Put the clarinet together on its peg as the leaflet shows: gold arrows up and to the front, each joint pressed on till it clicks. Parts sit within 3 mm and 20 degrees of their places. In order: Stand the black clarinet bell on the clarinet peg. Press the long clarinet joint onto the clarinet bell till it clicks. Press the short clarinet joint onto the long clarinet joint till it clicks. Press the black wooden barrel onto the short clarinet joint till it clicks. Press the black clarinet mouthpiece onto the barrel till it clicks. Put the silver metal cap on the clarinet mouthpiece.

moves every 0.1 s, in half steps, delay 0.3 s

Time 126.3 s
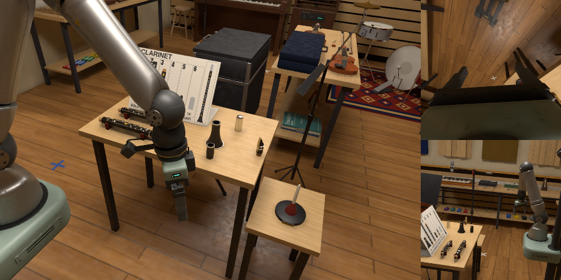C535 R489628366512599492480510597110e417513398

hold
B500496500
B500485500
B500471500
B501458499
B501448499
B501442499
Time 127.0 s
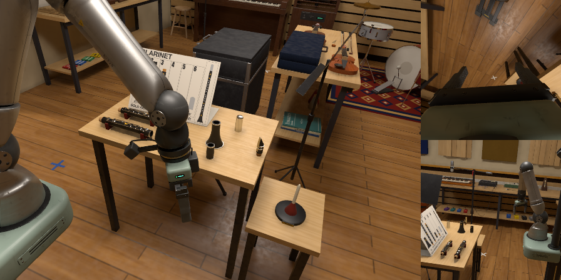C535 R495628364512599492480510597110e423513395

B501441499
B500444499
B501451499
B501460499
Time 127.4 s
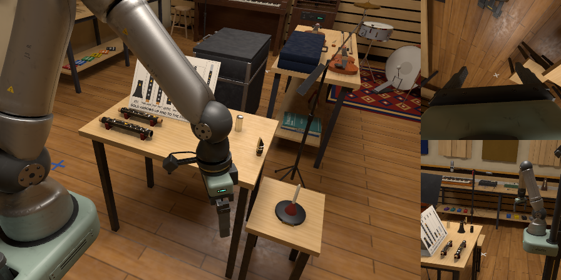C535 R518628354512599492480510597110e445513386

B500473500
B501487500
hold
hold
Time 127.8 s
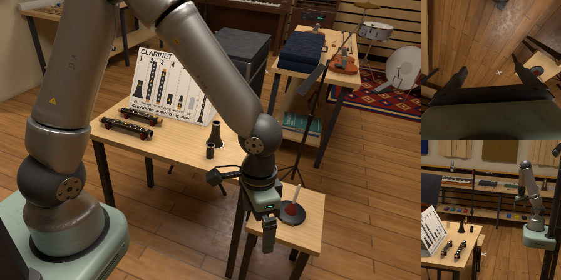C535 R534628347512599492480510598110e460513380

hold
hold
hold
hold
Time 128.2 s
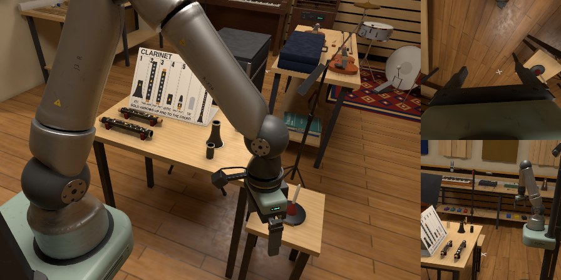C535 R535628347512599492481510598110e463513379

hold
R500502500
R500512500e500512500
R500526500e500528500
R500540500e502540501
R500550500e506544501
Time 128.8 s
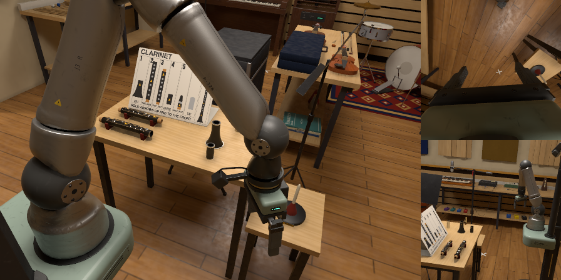C535 R535629347512599492481510598110e463514379

R500550500e506544501
R500544500e502542501
R500540500e498540499
R500538500e498540499
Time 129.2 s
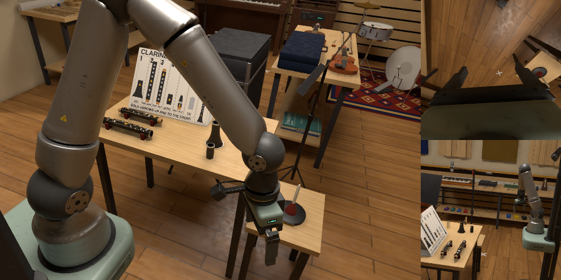C535 R535639347512599492481510598110e464523379

R500538500e500540500
R502532501e496538500
R502518501e490528497
R500506500
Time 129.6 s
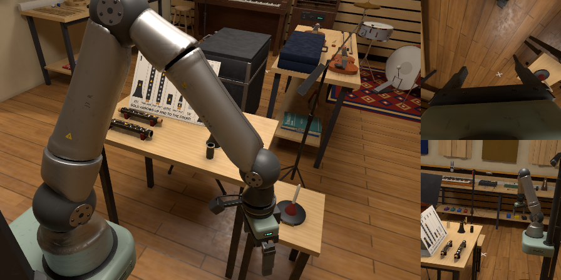C535 R535648347512599492481510598110e464532379

hold
hold
hold
R499500502
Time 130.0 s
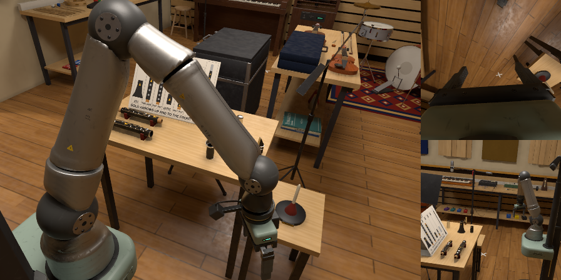C535 R535650347512599492480510598110e463536379

R496500511499494502500
R491498527500484504497
R484496553499470509507
R478494575497458512497
R473494596493448515500
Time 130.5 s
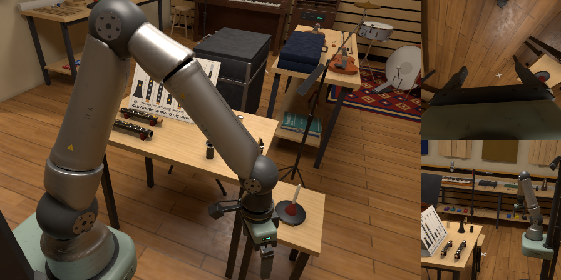C535 R535650348512599492479510597110e462536379

R471494606491442518497
R469492610490438517500
R469492610488438516496
R469492610486438515500
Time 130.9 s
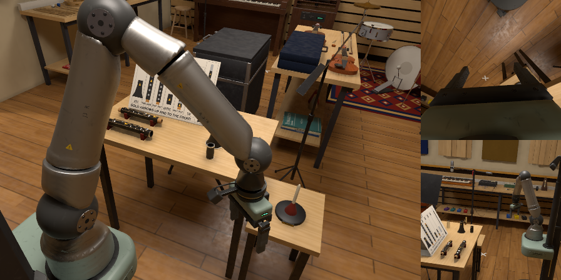C535 R530649364506600492450510586104e457534381

R472492609486438512497
R473492607485436510500
R473492607483438509497
R474492608480438506500
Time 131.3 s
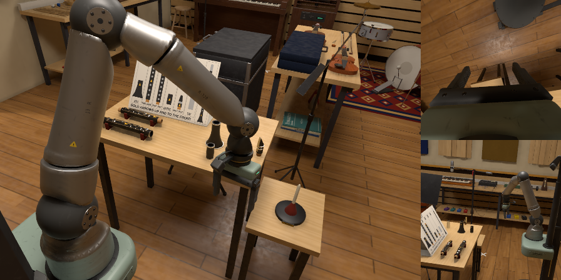C535 R523647388499599483415508552097e452536388

R474490608480438502497
R476490609481438500500
R478492610482436499496
R479492611481436496500
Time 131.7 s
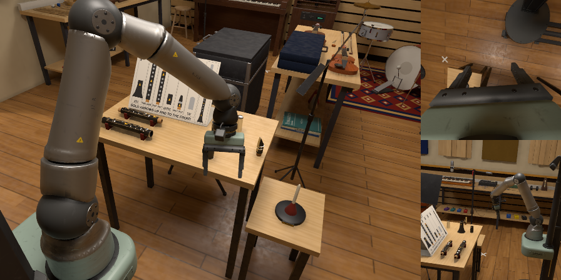C535 R517645411504595470400506506091e447539397

R481490612481438493495
R482492618482438491500
R485494622484436488494
R484492623485436486500
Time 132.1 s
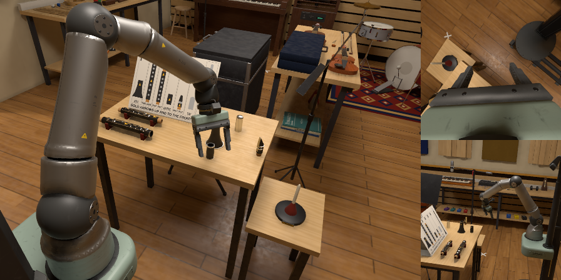C535 R512643436522590463410504458084e440544407

R483492628486436485494
R485492629490434482500
R487494625493436481495
R492498617494442482500
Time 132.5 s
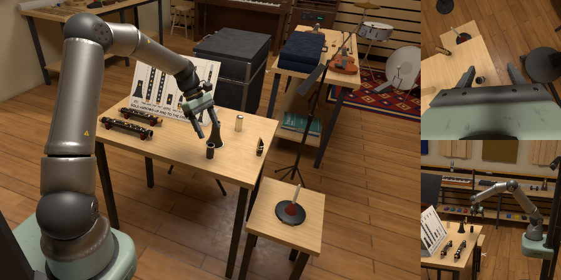C535 R509641462546582467440502420073e434552417

R502506602496450484500
R511514570498466487500e502524520
R519520542500480493500e511518516
R522518518501490498500e510512511
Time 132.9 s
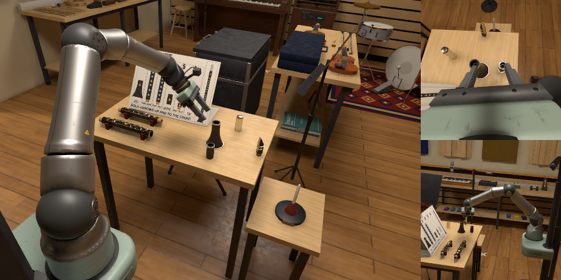C535 R506640490567573489483500401062e428559424

R516514505503496499503
hold
R505502499500500500496
hold
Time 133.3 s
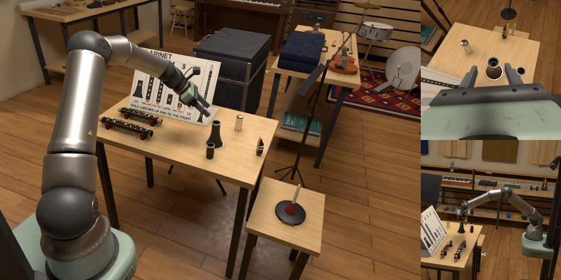C535 R509644501572569501502499400062e429564428

hold
hold
hold
R503506499501508498500
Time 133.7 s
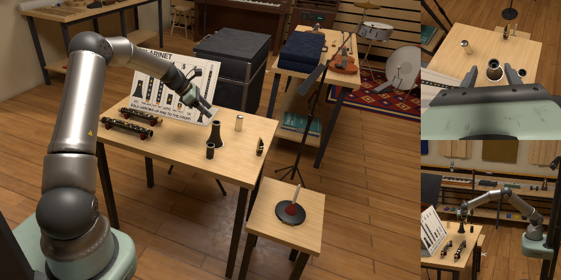C535 R510644501573569502502500400061e430564428

R505516499500516496500
R512530500500528493500
R518542497498540492503
R524550496496544491500
R527550490496538491493
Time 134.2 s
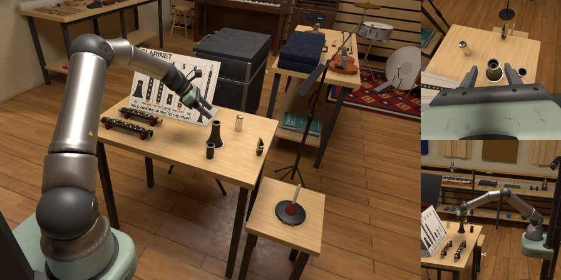C535 R511647500574567495494500400061e430570432

R532544486500526493500
R533536487500514496490
R528528489
R521520492
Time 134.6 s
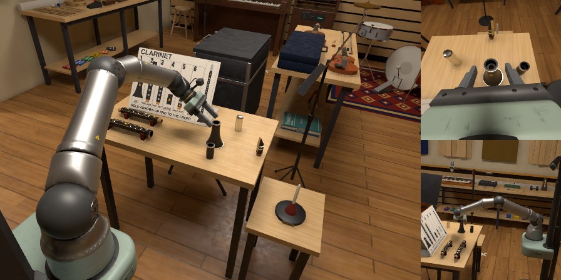C535 R516657499573562472464500407064e435588441

R513510494
R507506497
hold
R502500501500500500460
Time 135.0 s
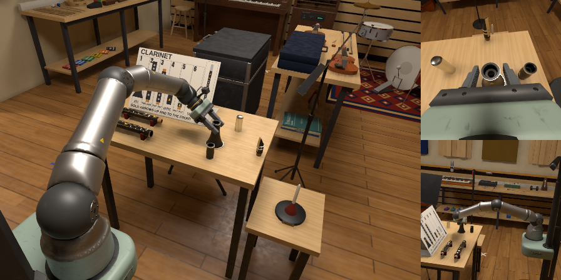C535 R522663497573561469461500408054e438592442

R500498500500500500460
R500500500500500500490
R500500500500500500490
R500500500500500500490
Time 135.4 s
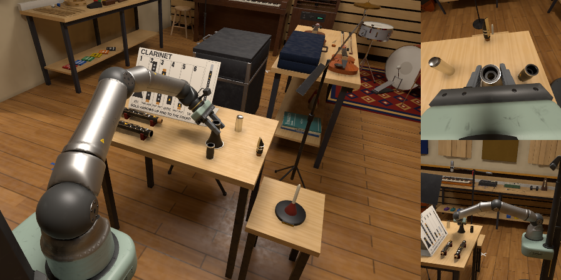C535 R523663497573561469461500408035e438592442

R500496500
R500492500
R500484500
R500476500
R499462502
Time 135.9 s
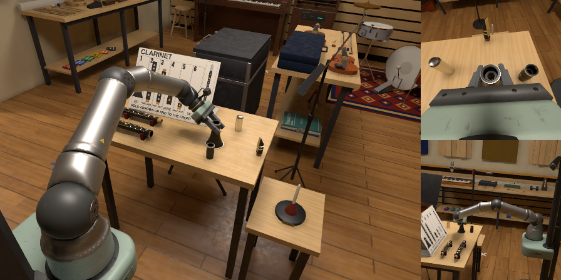C535 R523663496573561469461500408035e438592442

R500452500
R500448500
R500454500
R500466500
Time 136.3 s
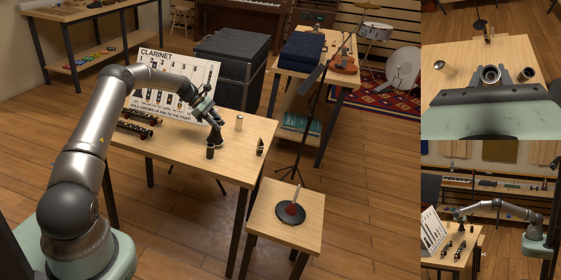C535 R523658497573561469461500408035e438589441

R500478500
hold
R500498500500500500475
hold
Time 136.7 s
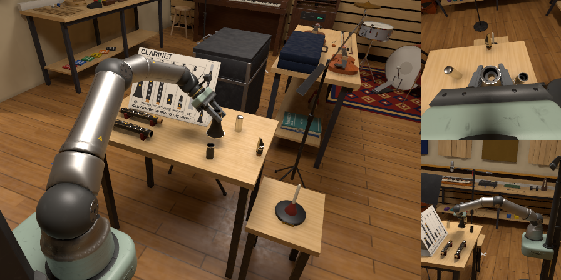C535 R523648497573561469461500408035e438584439

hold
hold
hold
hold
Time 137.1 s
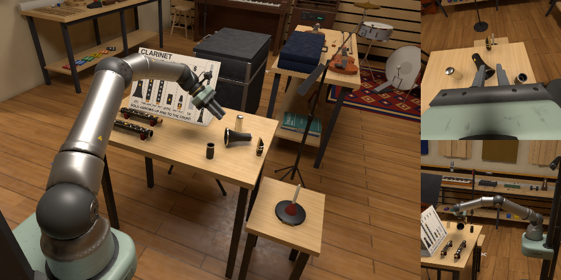C535 R523647497573561469461500408024e438583439

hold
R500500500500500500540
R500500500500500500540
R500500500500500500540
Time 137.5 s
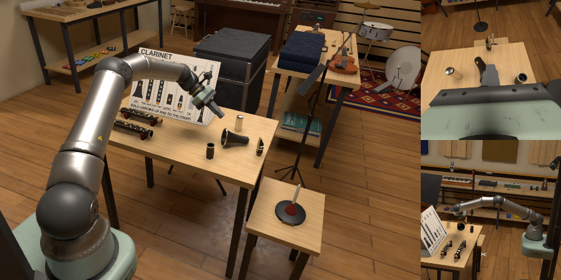C535 R523647497573561469461500408000e438583439

R500500500500500500520
hold
hold
hold
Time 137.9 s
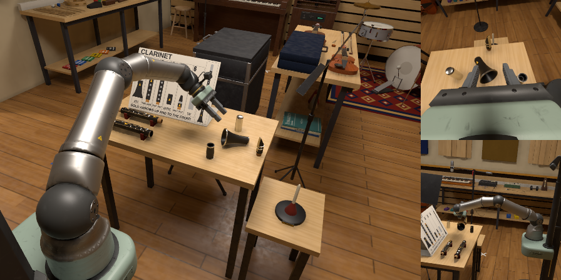C535 R523647497573561469461500408055e438583439

hold
R506506501500496504500
R514516504501490510503
R528528508500480519500
R537538513500470528494
R547548515499462537500
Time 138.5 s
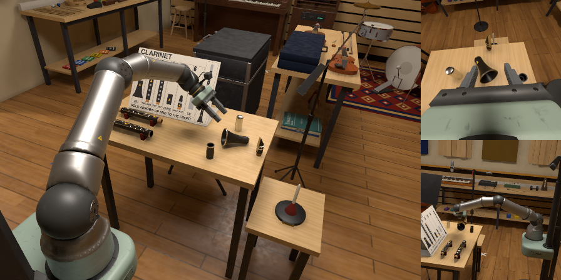C535 R523647497573562470462500407061e439583439

R550554514496460542500
R549550511493462538500
R540542510493468531500
R528528508494478522500
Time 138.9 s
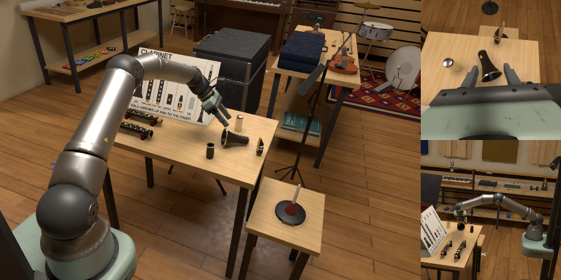C535 R532657499561578486487492401058e454580435

R519520504496486514503
hold
R503502499499498502496
hold
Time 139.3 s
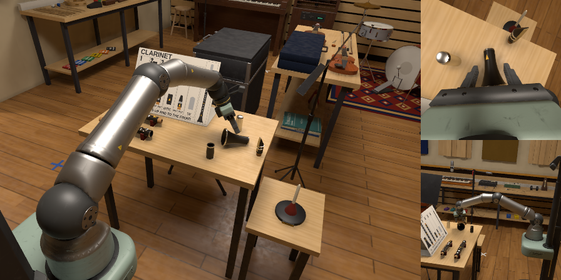C535 R540665501547588492508487401058e466585433

hold
hold
hold
hold
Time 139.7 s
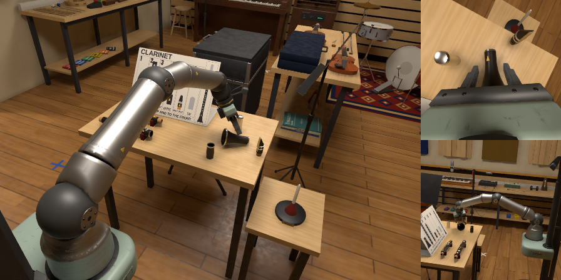C535 R541666501545589493512486402057e468586433

hold
hold
R497500501
hold
R499500502
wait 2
R503506499500500500503
R507514500
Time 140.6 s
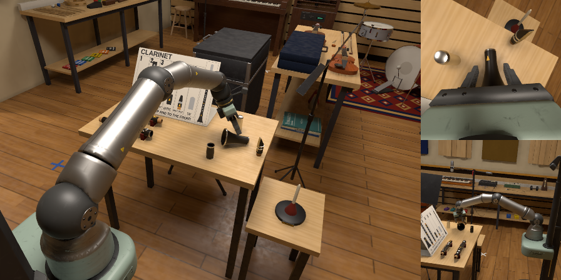C535 R540666502545589493512486402057e468586433

R513526498500500500496
R518534497500500500493
R521540496
R521540496
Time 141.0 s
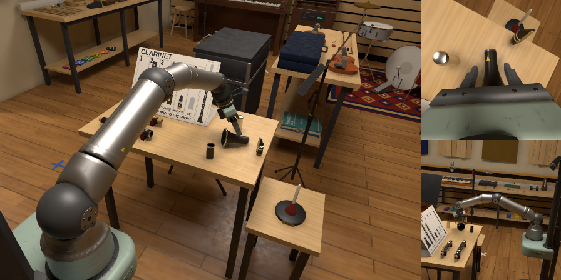C535 R541667501545589492512486402060e468587433

R515532498503500499500
R513524498503500499497
R507514497500500500507
R504508500
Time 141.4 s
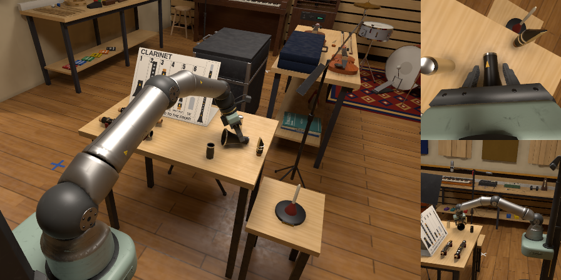C535 R545675501545589492512486402053e471593434

hold
hold
R500500500500500500460
R500500500500500500460
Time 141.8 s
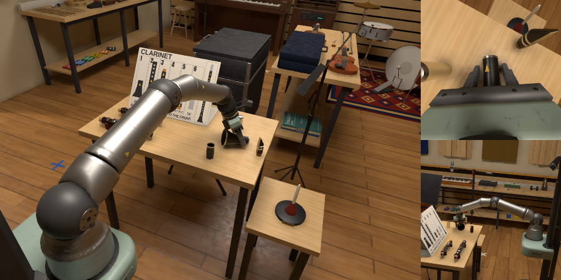C535 R547679501545589493512486402050e473596435

R500500500500500500465
hold
hold
R500498500
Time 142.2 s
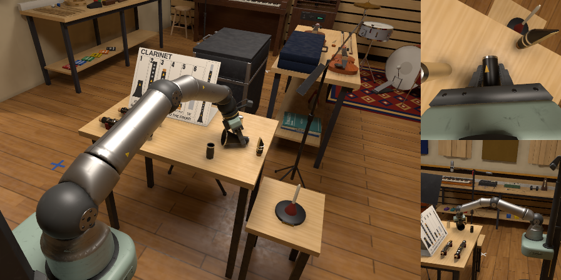C535 R547679501545589493512486402035e473596435

R500494500
R500484500
R500474500
R498468499
R498468499
R500474500
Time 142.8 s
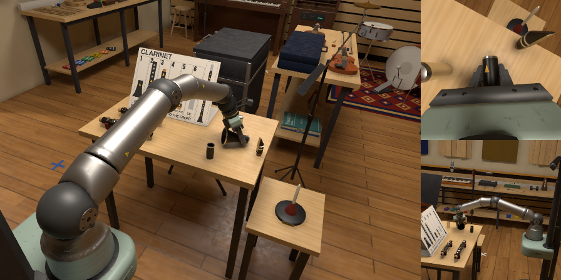C535 R547676501545589493512487402035e472594434

R500484500
R500492500
hold
R500500500
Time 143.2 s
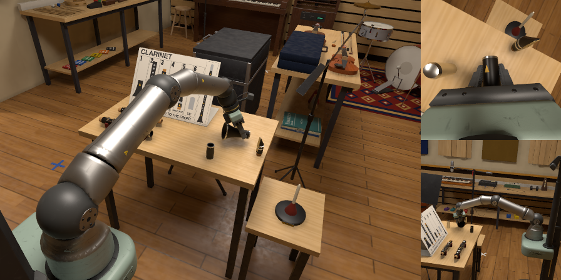C535 R547671501545589493512487402035e472591433

hold
R498500499500502500500
R493500500502506501500
R483500501506514501500
R466500503512528500500
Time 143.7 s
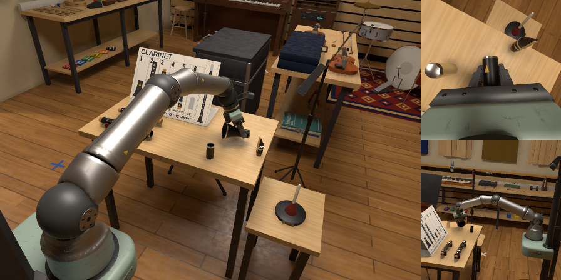C535 R547670501545589493512486402035e472591433

R450500505514540499500
R437500508518550497500
R430502507521558496500
R429500506520560494500
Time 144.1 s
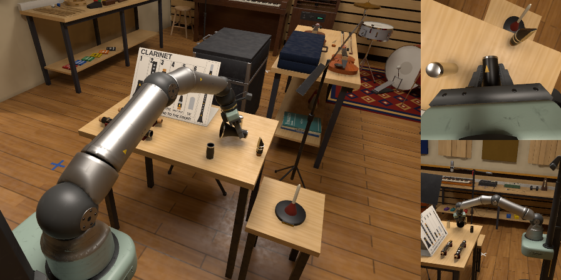C535 R542671501543590492496493400035e468589435

R430502507520560491500
R436506506518554490500
R449514504514544492500
R464524502509530494500e480512509
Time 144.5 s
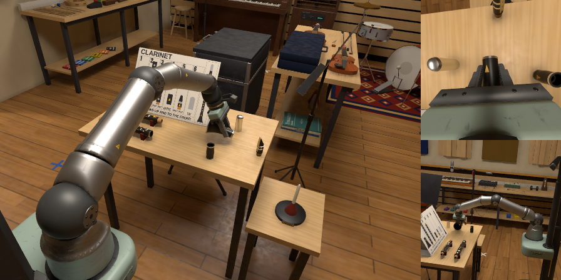C535 R529671502542590487459507409035e459588437

R478530501505518496500e490516508
R490526501
R497520501
R502514501500500500500
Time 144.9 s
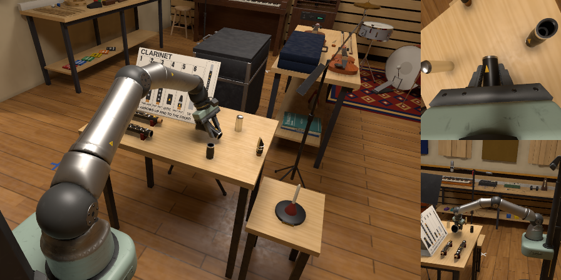C535 R517674503543588483433519429035e450589440

hold
R500500500
R500500500500500500514
R500500500500500500511
